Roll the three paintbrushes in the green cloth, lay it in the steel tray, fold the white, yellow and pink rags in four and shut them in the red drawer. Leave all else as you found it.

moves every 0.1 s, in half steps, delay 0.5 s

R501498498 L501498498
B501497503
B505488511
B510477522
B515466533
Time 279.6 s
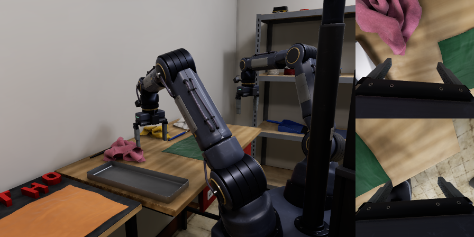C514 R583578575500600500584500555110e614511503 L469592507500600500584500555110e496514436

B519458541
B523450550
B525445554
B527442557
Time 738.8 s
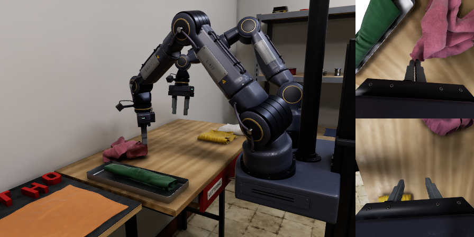C514 R499572547491598485416500555051e576482549 L463588500500600501485499599003e509485454

L520432497499528498500
L519432496500528500500
L519436496500530500500
L519436496500530503500
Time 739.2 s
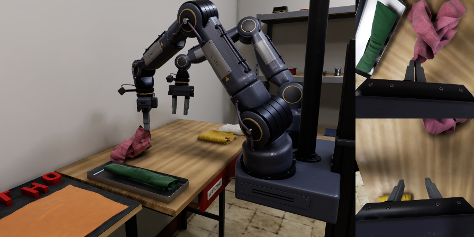C514 R499572547491598485416500555051e576482549 L466573500499600501507499600003e514480447

L519436496501528504500
L519434496501528504500
L518436494499528506500
L519436496499530506500
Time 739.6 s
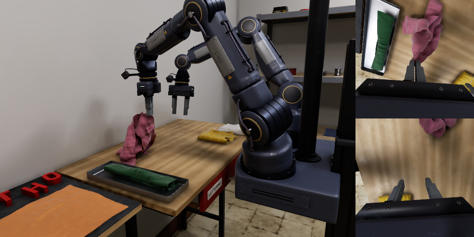C514 R499572547491598485416500555051e576482549 L470559499500600500528500596003e517476441

L519438496501530504500
L521438495501528504500
L521438495501528504500
L520438493501528504500
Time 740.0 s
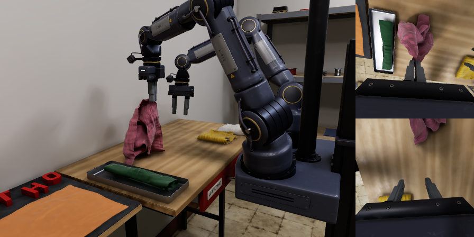C514 R499572547491598485416500555051e576482549 L474545499498600501549500587003e521473436

L521438495501528504500
L521438495499530506500
L521440495499528506500
L522436493501528504500
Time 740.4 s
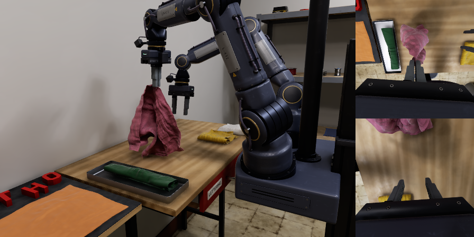C514 R499572547491598485416500555051e576482549 L478531498494600502567502574003e525471431

L523438491501528504500
L521440492501530504500
L521444495501528504500
L515464497500516503500
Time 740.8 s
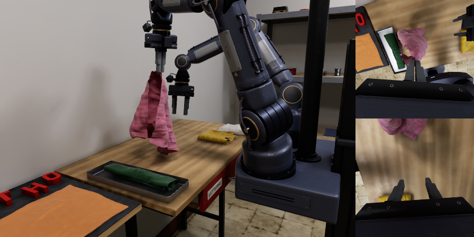C514 R499572547491598485416500555051e576482549 L482518497491600504581505558003e528470428

hold
hold
hold
hold
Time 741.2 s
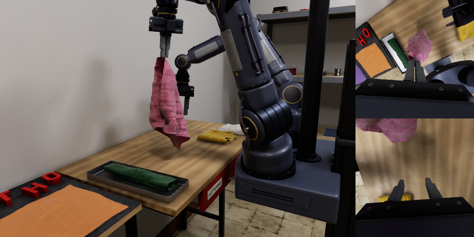C514 R499572547491598485416500555051e576482549 L486505495489599507591508540003e530469426

hold
hold
hold
hold
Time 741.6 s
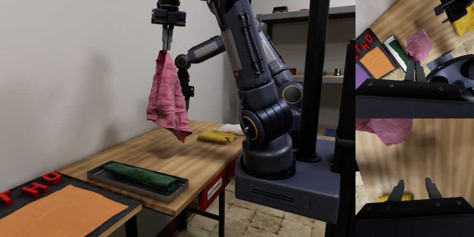C514 R499572547491598485416500555051e576482549 L488501495488599507594509533003e530469426

hold
hold
hold
hold
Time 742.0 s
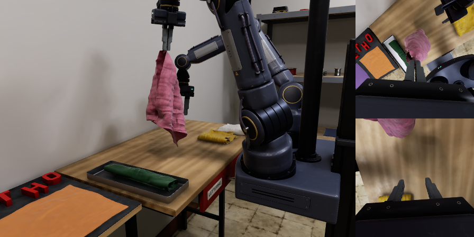C514 R499572547491598485416500555051e576482549 L488501495488599507594509533003e530469426

hold
hold
hold
hold
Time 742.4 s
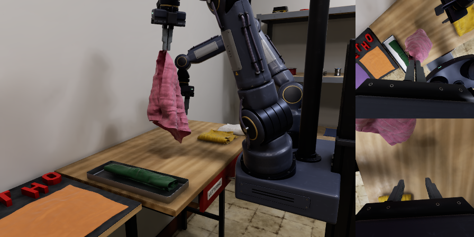C514 R499572547491598485416500555051e576482549 L488501495488599507594509533003e530469426

hold
hold
hold
hold
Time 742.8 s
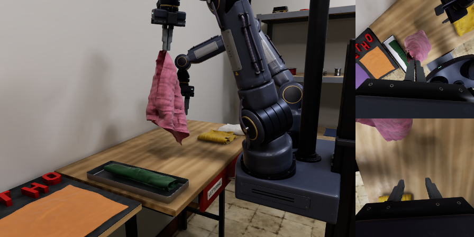C514 R499572547491598485416500555051e576482549 L488501495488599507594509533003e530469426

hold
hold
hold
hold
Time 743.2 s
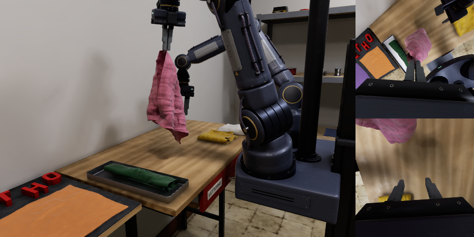C514 R499572547491598485416500555051e576482549 L488501495488599507594509533003e530469426

hold
hold
hold
hold
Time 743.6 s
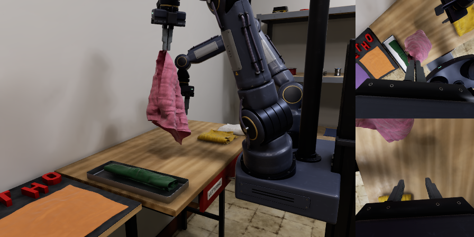C514 R499572547491598485416500555051e576482549 L488501495488599507594509533003e530469426

hold
hold
hold
hold
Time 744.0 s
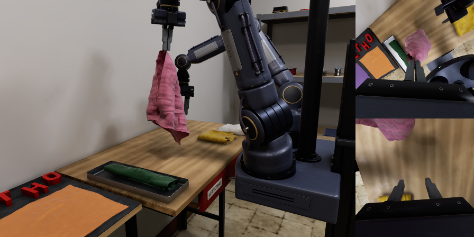C514 R499572547491598485416500555051e576482549 L488501495488599507594509533003e530469426

hold
hold
hold
hold
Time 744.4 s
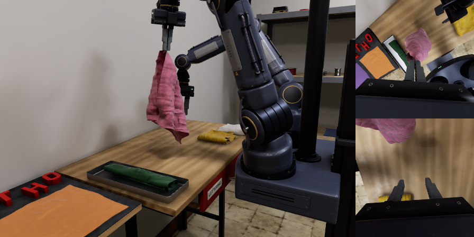C514 R499572547491598485416500555051e576482549 L488501495488599507594509533003e530469426

hold
hold
hold
hold
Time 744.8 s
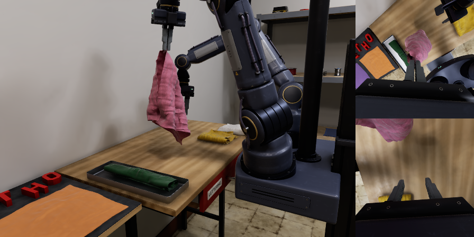C514 R499572547491598485416500555051e576482549 L488501495488599507594509533003e530469426

hold
hold
R508496497498500501500 L503498498502488499500
R514494495495502504500 L503498498502474499500
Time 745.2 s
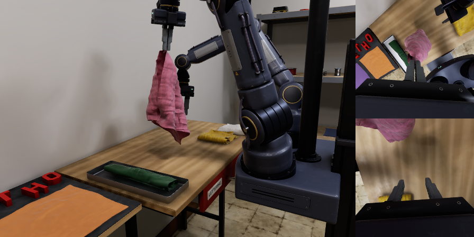C514 R499572547491598485416500555051e576482549 L488501495488599507594509533003e530469426

R518492494492504506500 L505498496503468498500
R518492494492504506497 L505498496502466496500
R515492494495504506500 L502498496502466496500
R515492494495504506500 L502500496502468496500
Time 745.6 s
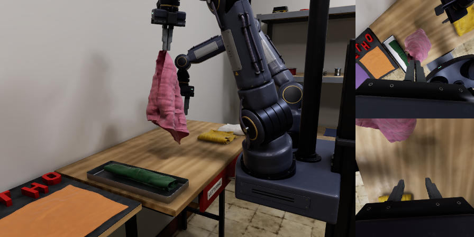C514 R499572547491598485416500555051e576482549 L488501495488599507594509534003e530469426

R514492492492504506500 L505500496502468496500
R516492491494502505500 L505498496500468497500
R516492491494502505500 L502498496502466499500
R514492492492504506500 L502498496503466498500
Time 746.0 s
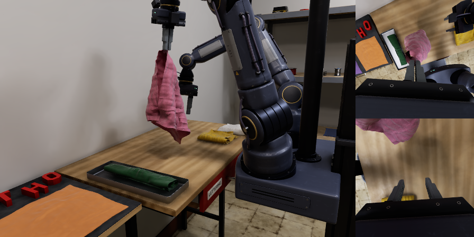C514 R502570545486597480418499557051e582480550 L488500494489599506581505559003e530469426

R516492491492504506500 L503498498502468496500
R515492494495504506500 L503500498502468496500
R514492492494504505500 L502500496503468498500
R516492491494504505497 L504498495503466498500
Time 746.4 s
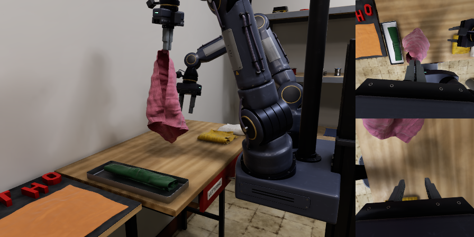C514 R505569544482595476419499559048e585479550 L488501494490599504566503575003e531469427

R515492489492502506497 L504498495502466496500
R516492491493502508500 L502498496502466496500
R514492492494504505500 L503498498502468496500
R513492491494504505500 L503498498502468496500
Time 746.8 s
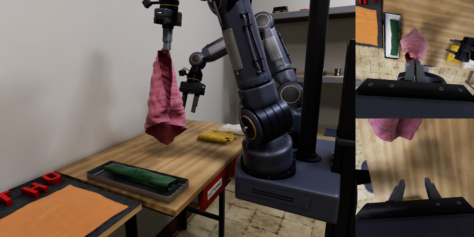C514 R508567542476593471421499562048e592477551 L489501493492600504543500590003e531469427

R513492491494504505500 L502500496502468499500
R515494489492504506500 L502500496502468499500
R513492488492502506500 L504498495500466497500
R513492488494502505500 L502498496500466497500
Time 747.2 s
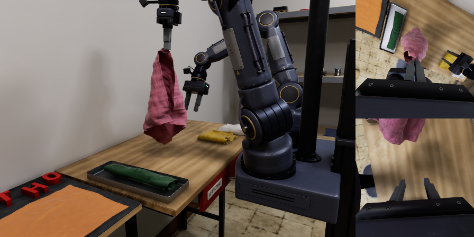C514 R511566541472590468423499563045e596476551 L489501493493600504522498598003e531469428

R512492486494504505500 L502500496499468498500
R511492485492504503500 L502500496499468498500
R510492483492504503500 L503498498500468497500
R510492483492504506497 L502498496502466499500
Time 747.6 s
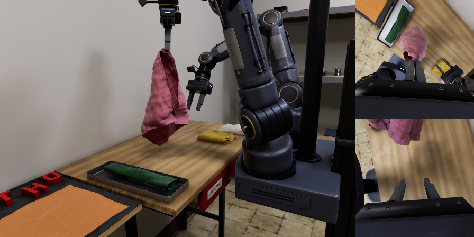C514 R514565539467587464425499566045e600475550 L489501493494600503497496600003e532469428

R510492483492504506500 L504498495502466499500
R509494481492502503500 L504498495500466497500
R507492480494502505500 L502498496499468498500
R507492480492504506500 L500500497499468498500
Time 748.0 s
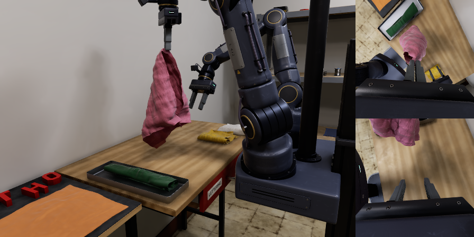C514 R516563536464584460426501568045e604475550 L489501492496600502472497596003e532469429

R507492480492504506500 L503500498500466497500
R507494480492504503500 L503498498502466499500
R507492480492504503500 L502498496500468500500
R508492477494502505500 L504498495500468497500
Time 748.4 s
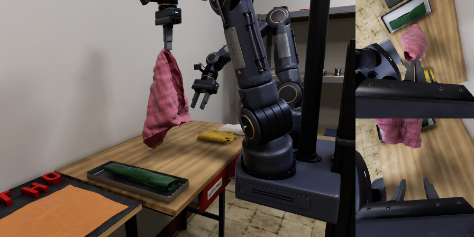C514 R517562532460580456428502569042e607474549 L489501492497600501449498586003e532469430

R506492478492502506500 L504500495500468497500
R505494479494504505500 L502500496500470497500
R505496486 L502498499499480498500
R504498492498500501500 L502498499
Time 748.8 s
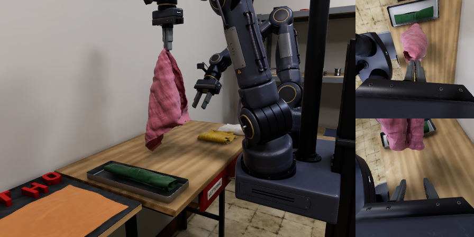C514 R519561528456576453430504571042e610473548 L490501491498600500429498570003e533469431

hold
hold
hold
hold
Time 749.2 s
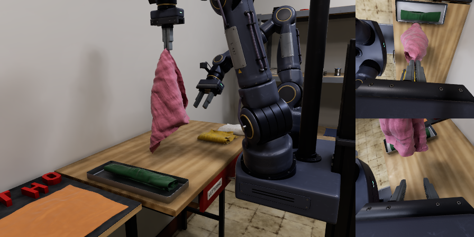C514 R520559524452572450432505573042e612473547 L490501491500600500415500553003e533468431

R500498497 L502498496
hold
R500498497 L502500496
hold
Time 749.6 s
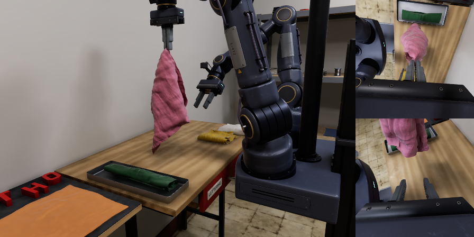C514 R520559524452572450431505573042e612473546 L490501491500600500414500552003e533468432

hold
hold
hold
hold
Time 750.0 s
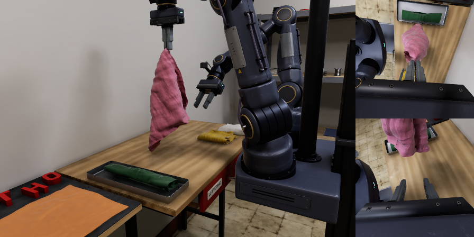C514 R520559524452572450432505573042e612473546 L490501491500600500414500552003e533468431

hold
hold
hold
hold
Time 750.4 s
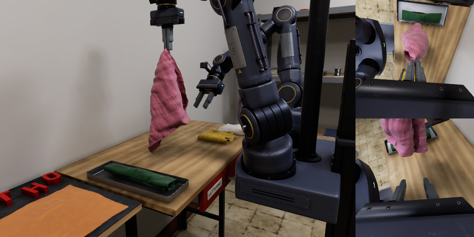C514 R520559524452572450431505573042e612473546 L490501491500600500414500552003e533468431

hold
hold
hold
hold
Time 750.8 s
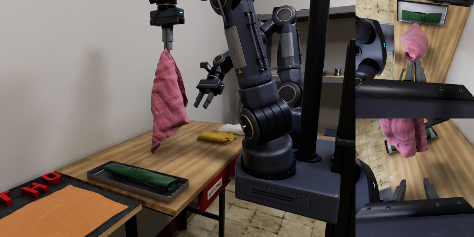C514 R520559524452572450431505573042e612473546 L490501491500600500414500552003e533468431

hold
hold
hold
hold
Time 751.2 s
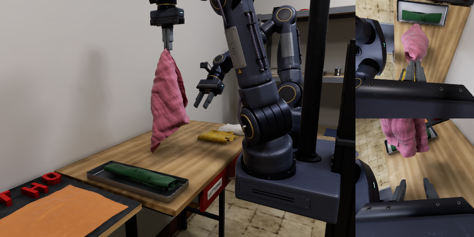C514 R520559524452572450431505573042e612473546 L490501491500600500414500552003e533468431

hold
hold
hold
hold
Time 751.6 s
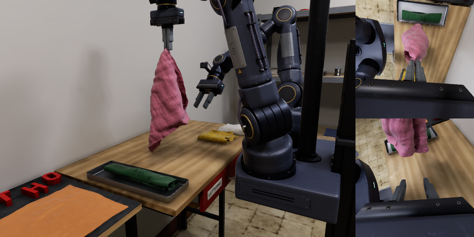C514 R520559524452572450431505573042e612473546 L490501491500600500414500552003e533468431

hold
hold
hold
hold
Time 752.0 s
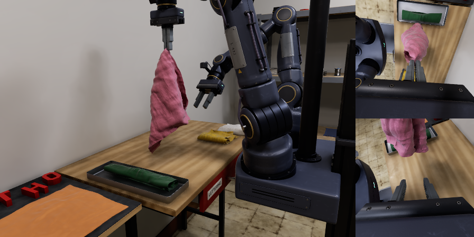C514 R520559524452572450431505573042e612473546 L490501491500600500414500552003e533468431

hold
hold
hold
hold
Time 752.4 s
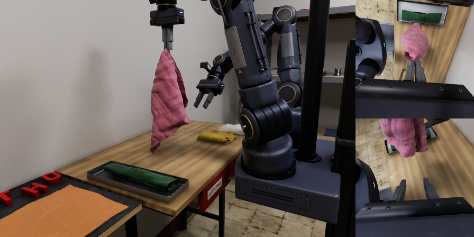C514 R520559524452572450431505573042e612473546 L490501491500600500414500552003e533468431

hold
hold
hold
hold
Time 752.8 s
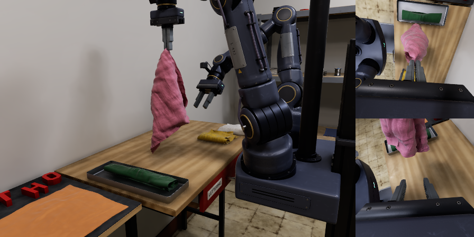C514 R520559524452572450431505573042e612473546 L490501491500600500414500552003e533468431

hold
hold
hold
hold
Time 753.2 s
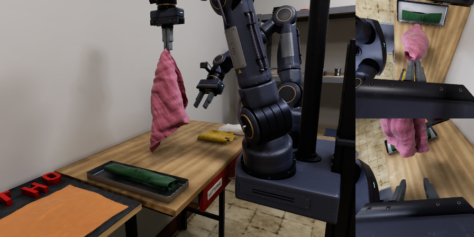C514 R520559524452572450431505573042e612473546 L490501491500600500414500552003e533468431

R497498490500506500503 L494498502
R495498479501510502507 L488498507
R495498476503512500500 L483498507
R495498476503514500506 L483498507
